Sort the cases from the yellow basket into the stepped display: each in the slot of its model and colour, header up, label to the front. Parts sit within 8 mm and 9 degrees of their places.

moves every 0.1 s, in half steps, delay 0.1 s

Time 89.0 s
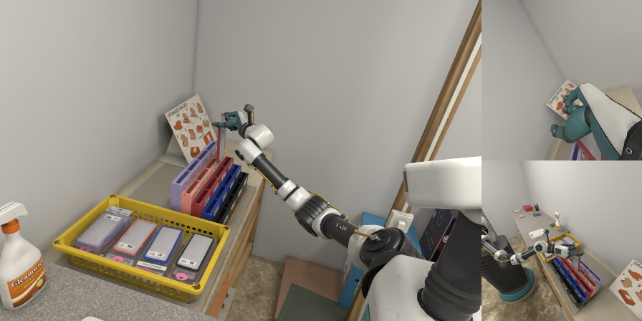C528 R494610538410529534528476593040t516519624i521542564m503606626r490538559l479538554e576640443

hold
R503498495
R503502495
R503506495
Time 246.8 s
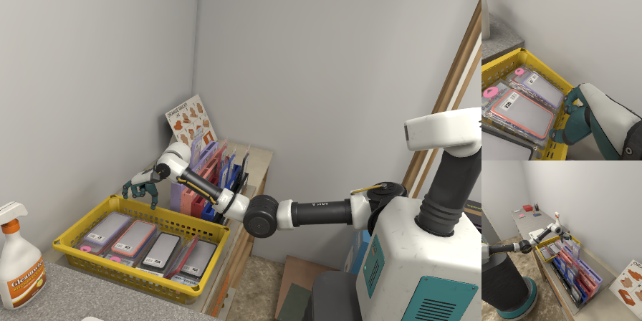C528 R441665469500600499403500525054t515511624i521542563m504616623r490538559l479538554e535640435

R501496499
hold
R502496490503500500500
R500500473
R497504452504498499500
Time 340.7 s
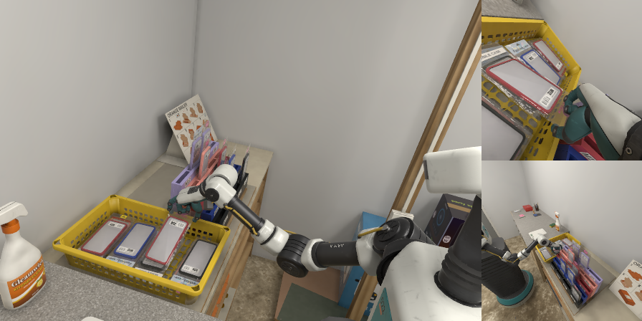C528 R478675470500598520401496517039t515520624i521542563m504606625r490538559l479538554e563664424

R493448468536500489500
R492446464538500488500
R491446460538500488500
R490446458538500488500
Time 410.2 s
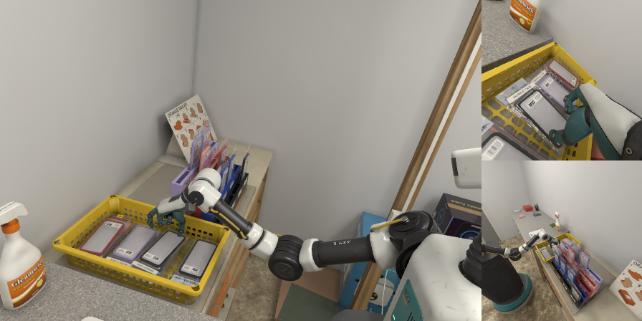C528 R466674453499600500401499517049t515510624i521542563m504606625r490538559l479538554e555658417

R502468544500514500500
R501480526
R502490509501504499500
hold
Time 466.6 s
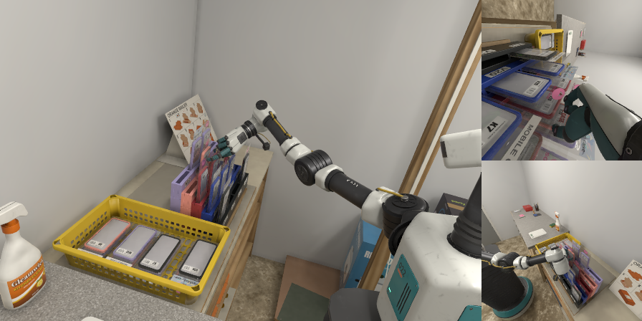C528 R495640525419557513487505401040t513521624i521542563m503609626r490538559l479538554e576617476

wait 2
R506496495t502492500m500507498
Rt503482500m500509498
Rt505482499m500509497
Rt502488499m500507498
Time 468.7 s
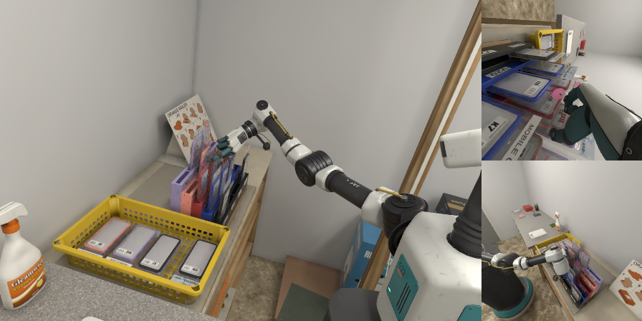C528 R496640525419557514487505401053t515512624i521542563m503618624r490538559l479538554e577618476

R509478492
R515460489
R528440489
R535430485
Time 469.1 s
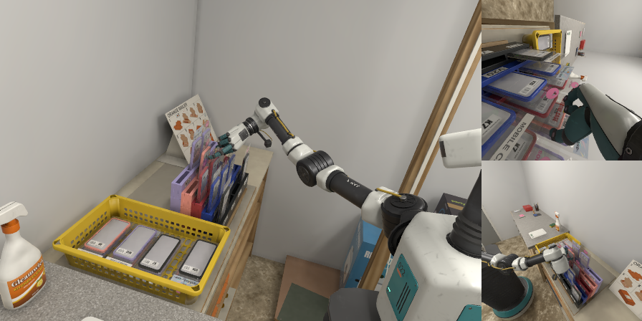C528 R497635525419557514487505401053t515512624i521542563m503618624r490538559l479538554e578618477

R538424485
R532428485t500499500m501500500
R512440492
R492456497
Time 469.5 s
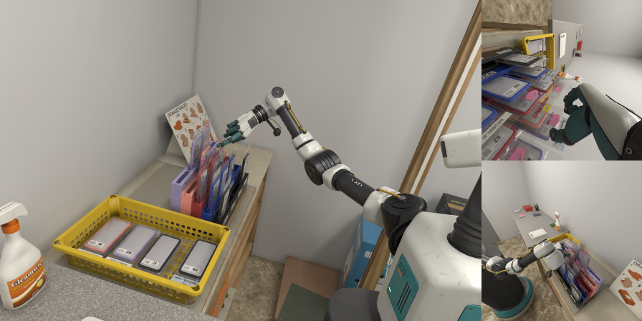C528 R503621523419557514487505401053t515512624i521542563m503618624r490538559l479538554e585617480

R486474496
hold
hold
Rm500501499
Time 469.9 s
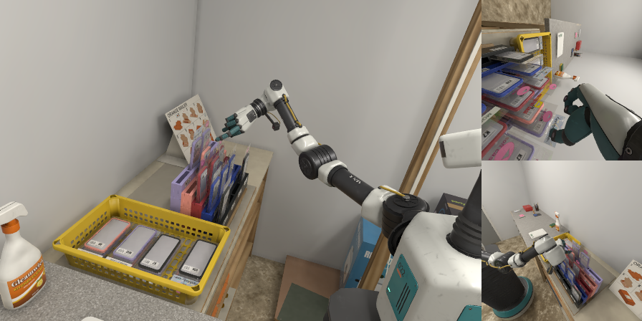C528 R501617523419557513487505401054t515511624i521542563m504618624r490538559l479538554e579612478

hold
hold
hold
R500498494
R502498496
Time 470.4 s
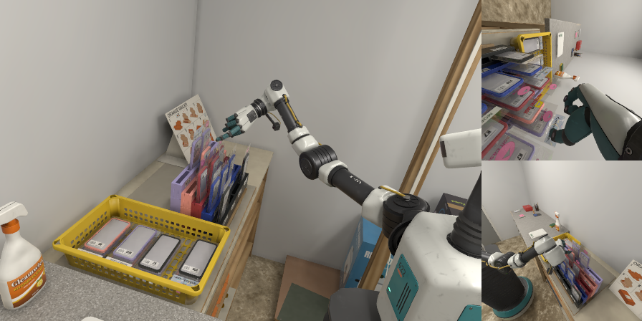C528 R501617523419557514487505401054t515511624i521542563m504619623r490538559l479538554e579612478

hold
hold
hold
B499504499
B496514495
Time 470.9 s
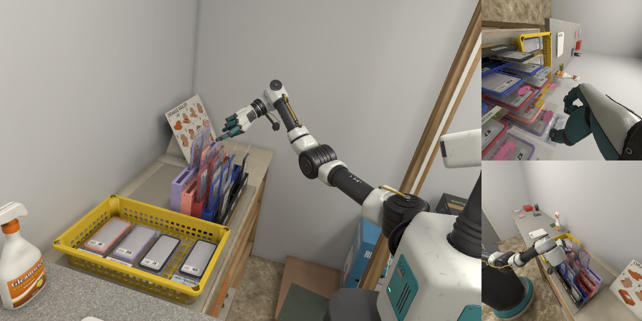C528 R501617524419557514487505401054t515511624i521542563m504619623r490538559l479538554e579612477

B492529489
B489542485
B487550482
B487552481
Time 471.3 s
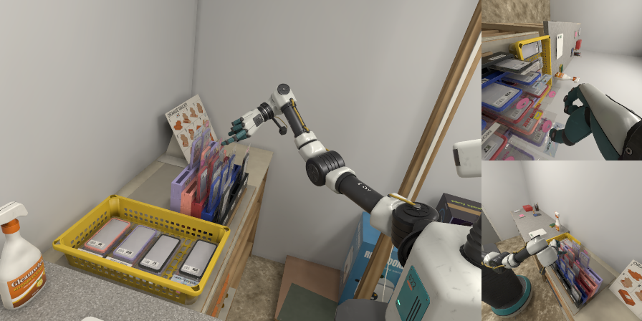C528 R508617515420557516484505401054t515511624i521542563m504619623r490538559l479538554e584613468

R506502492 B488548482
R503506500 B491538486
B494524491
R498502510
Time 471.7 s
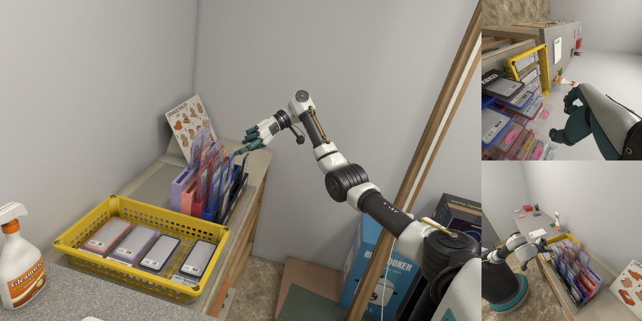C528 R520616498420557520479505402054t515511624i521542563m504619623r490538559l479538554e593613449

R497502508
hold
hold
hold
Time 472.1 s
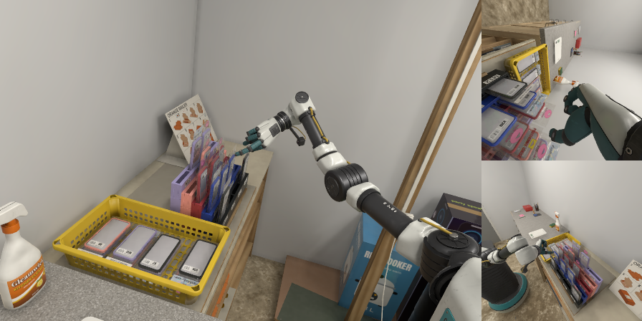C528 R519618501421557520479504402054t515511624i521542563m504619623r490538559l479538554e593611447

hold
hold
hold
hold
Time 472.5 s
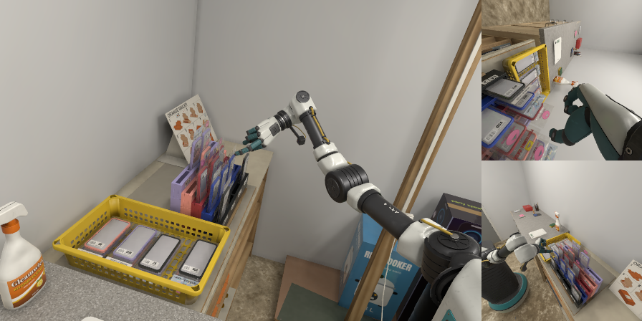C528 R519617499421557520479505402054t515511624i521542563m504619623r490538559l479538554e593612447

hold
R496498490497504497500
R491500484493510493500
R483504478489516488500
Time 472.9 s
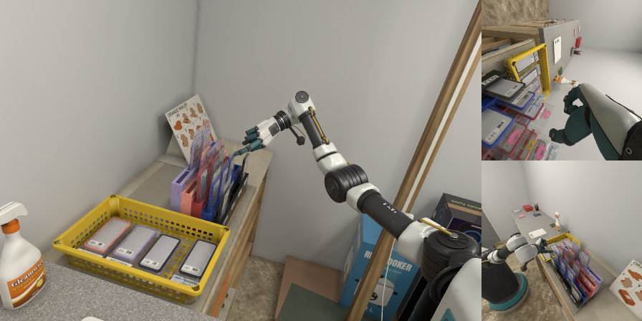C528 R519617499422559521477504403054t515511624i521542563m504619623r490538559l479538554e593612447

R479508476485522486500
R476510473484526485500
R473512470483528483500
R473510467483528483500
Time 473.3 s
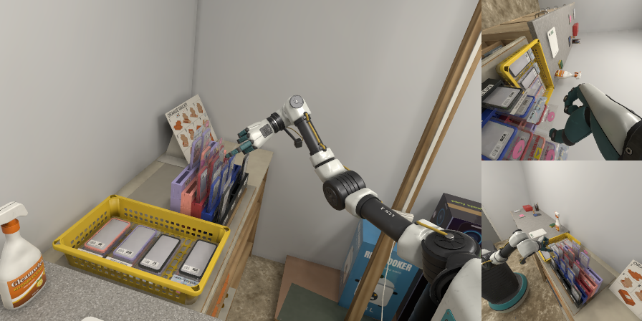C528 R514620495432569526462497408054t515511624i521542563m504619623r490538559l479538554e593618447

R474512465483530483500
R477514462483530483500
R477516462481530485500
R479516462482530486500
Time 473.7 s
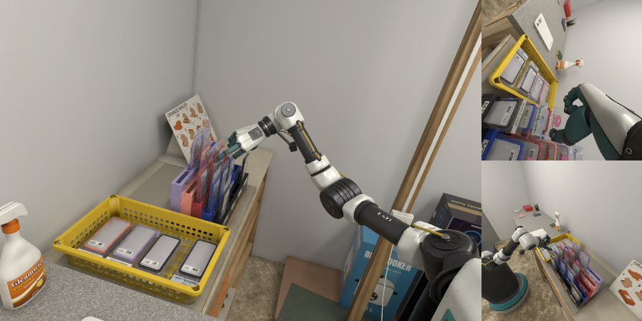C528 R509624489447580529443492418054t515511624i521542563m504619623r490538559l479538554e592624445

R481518461482532486500
R482520459484532488500
R484522458484532488500
R485522457482532489500
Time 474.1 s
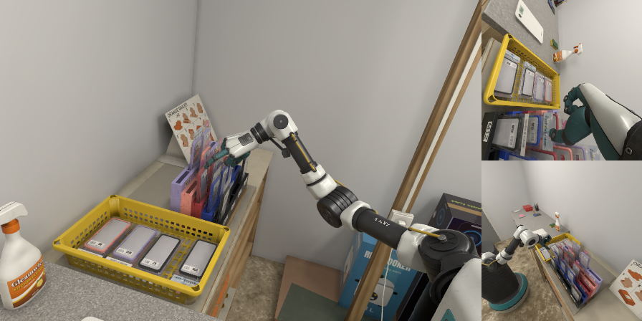C528 R505629481461588529426489434054t515511624i521542563m504619623r490538559l479538554e591630443

R485524457482532489500
R487528458484532491500
R487532458484532491500
R488534460484534491500
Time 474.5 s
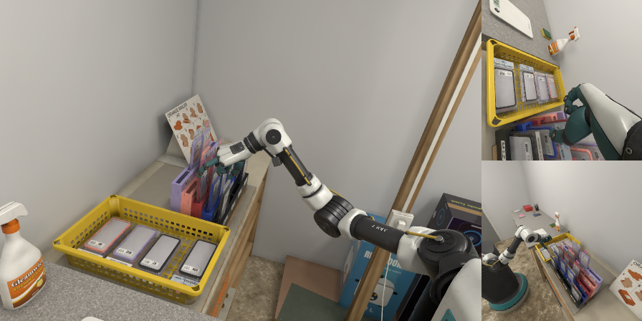C528 R502635473474593525412488454054t515511624i521542563m504619623r490538559l479538554e590637440

R488540462484534491500
R489544467484534491500
R489548470485534492500
R490550471485534492500
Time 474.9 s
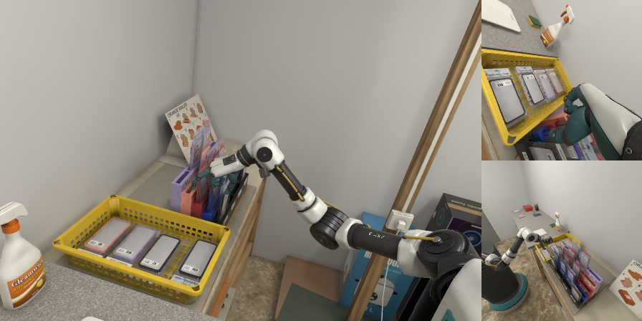C528 R500645466486597519403490478054t515511624i521542563m504619623r490538559l479538554e587644435

R490552471485534492500
R492554473485534492500
R492556473485534495500
R493552474485532495500
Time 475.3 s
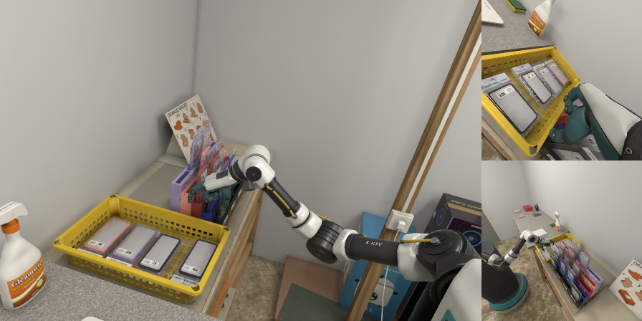C528 R498656461495599510400494503054t515511624i521542563m504619623r490538559l479538554e585652429

R494548476486530494500
R495540480489526494500
R497532484492522497500
R499516490496512498500
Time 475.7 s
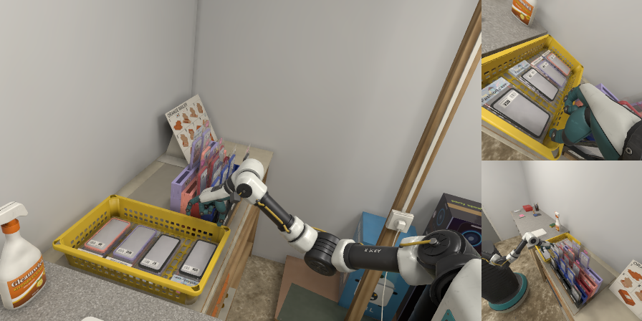C528 R497666456500600501403499523054t515511624i521542563m504619623r490538559l479538554e583658422

R500506494
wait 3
R503496497
Rt500492500m500492502
Rt501492501m500491503
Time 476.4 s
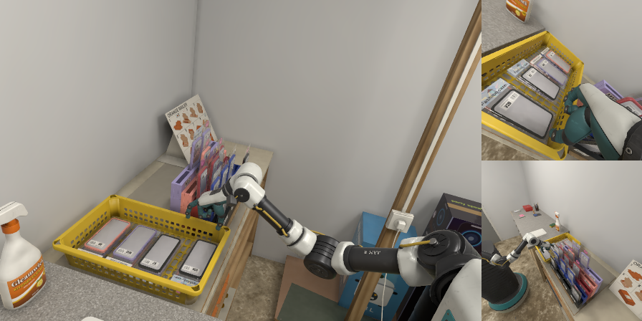C528 R496668456500600500404500526054t515511624i521542563m504619623r490538559l479538554e583659421

Rt501493501m500491502
Rt501494501m500492502
Rt500493500m500494501
Rt499492499m500495500
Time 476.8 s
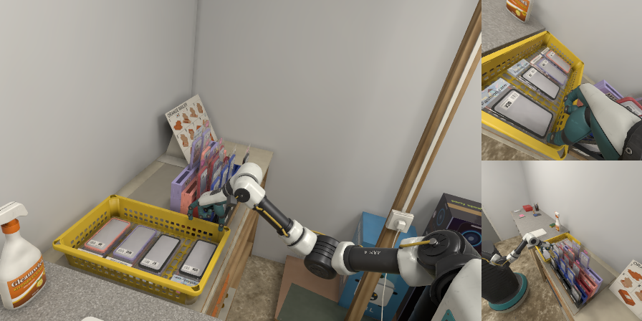C528 R497668456500600500404500526058t516502625i521542563m504608626r490538559l479538554e583659421

Rt499494499m500497500
Rm500497499
Rm500497500
Rm500497499
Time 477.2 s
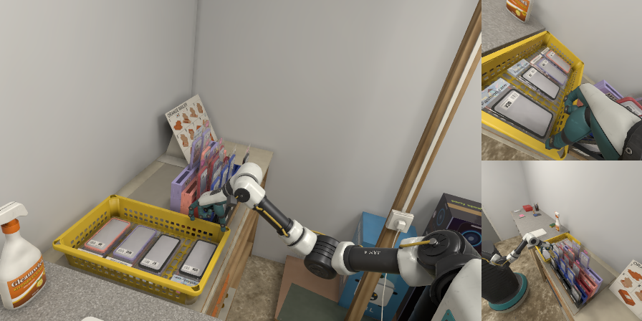C528 R497668456500600500404500526063t515494624i521542563m504602626r490538559l479538554e583659421

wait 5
R501496499
R501494501
hold
hold
hold
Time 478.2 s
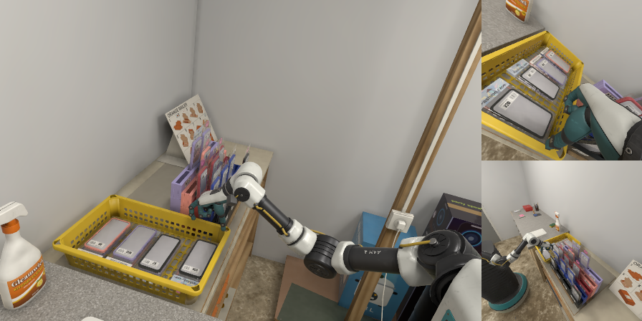C528 R497668456500600500404500526062t515494624i521542563m504600625r490538559l479538554e583659421

R490500482
R476502468
R462504451500498503500
R454506442501496504500
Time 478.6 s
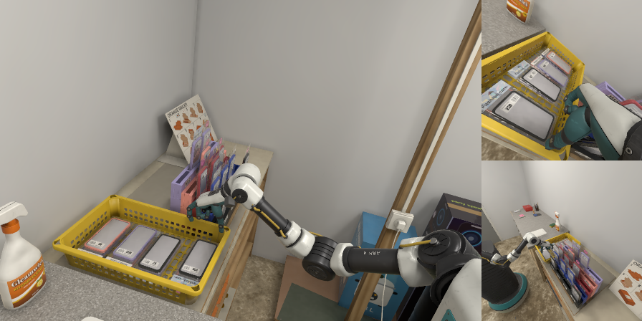C528 R494669453500600500404500526062t515494624i521542563m504600625r490538559l479538554e580660418

R444510432501496504500
R439514426504496504500
R436518423503494506500
R440524424503494506500
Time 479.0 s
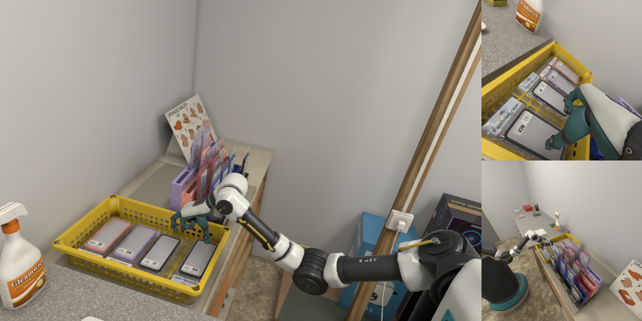C528 R483671441497600501403497524062t515494624i521542563m504600625r490538559l479538554e571661406

R444530432503492506500
R452536441504492507500
R467540457501494507500
R483542475501496504500
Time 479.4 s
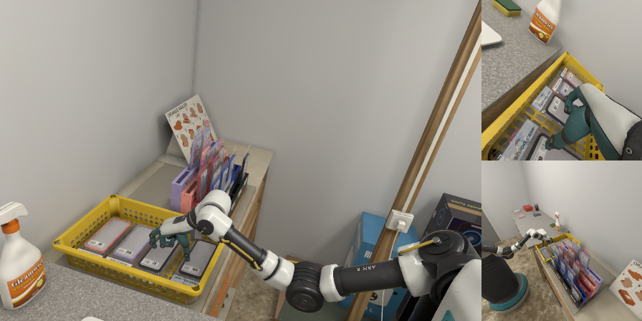C528 R471678427493600502402493519062t515494624i521542563m504600625r490538559l479538554e565662394

R495538488
R500532494
R501524499
R503516500
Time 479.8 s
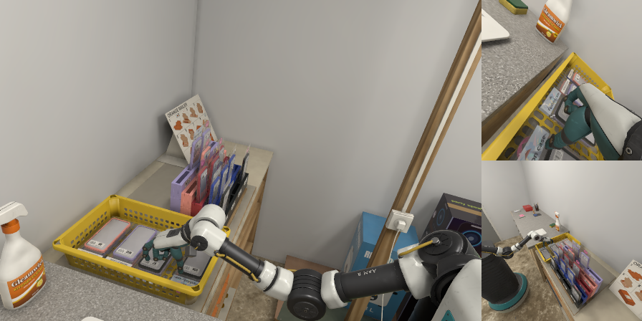C528 R468686424492600503402491517062t515494624i521542563m504600625r490538559l479538554e566664391

R503506506
R502500511
R498498515
R493496517
